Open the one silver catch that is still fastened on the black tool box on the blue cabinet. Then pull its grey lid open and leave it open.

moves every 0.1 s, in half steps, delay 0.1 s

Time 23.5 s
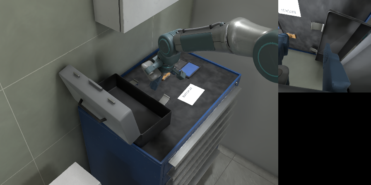C543 R518686459480595525429503429090e577581370

R542558546491498514500
R535548537494498512500
R523530525496500510500
R513516514498500506500
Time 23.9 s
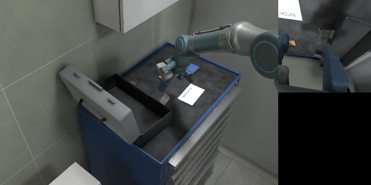C543 R526698469470594518430491429090e581589382

R506504504
R502500498
hold
hold
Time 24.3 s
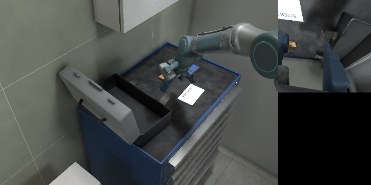C543 R527700470469593517430490429090e582591384

hold
hold
R498498494
R496498494
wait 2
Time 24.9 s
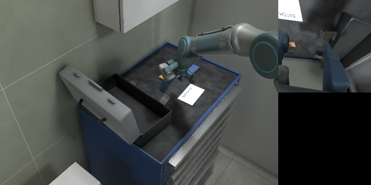C543 R527700470469593517430490429090e582591384

R500498496
R500508496
R502520496
R502530494
R502534494
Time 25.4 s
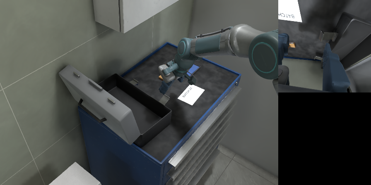C543 R527703470469593517430490429090e582592385

R500534496
R500530496
R500524496
R500522496
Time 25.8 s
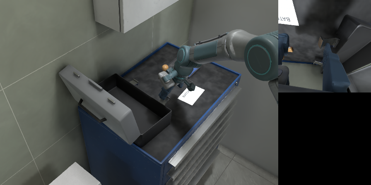C543 R527711469469593517430490429090e581595387

R500520496
R500514498
hold
hold
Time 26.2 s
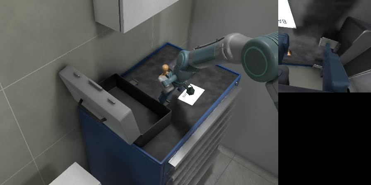C543 R527715469469593517430490429090e580598389

hold
R500490498
R500478498
R502456496
R502438496
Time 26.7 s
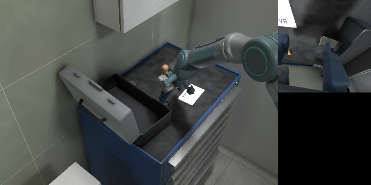C543 R527714469469593517430490429090e580597388

R508428492
R514422489
R527420483
R535422479
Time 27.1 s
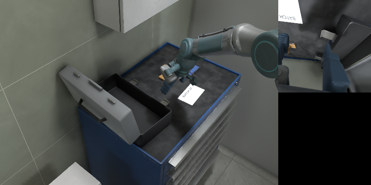C543 R529699468469593517430490429090e583589383

R535430477
R529440481
R520456487
R512472490
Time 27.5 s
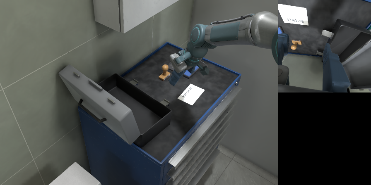C543 R536684465469593518430490429090e589580375

hold
R500494496
hold
hold
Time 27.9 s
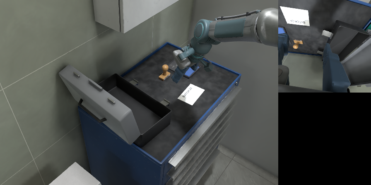C543 R537681464469593517430490429090e591578373

hold
hold
R500498496
hold
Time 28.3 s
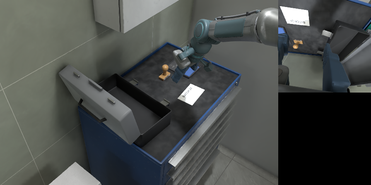C543 R537681464469593517430490429090e591578373

hold
hold
hold
hold
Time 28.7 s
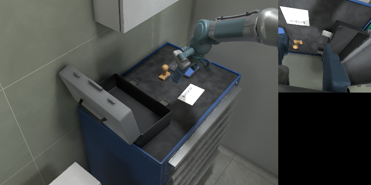C543 R537681464469593517430490429090e591578373

done
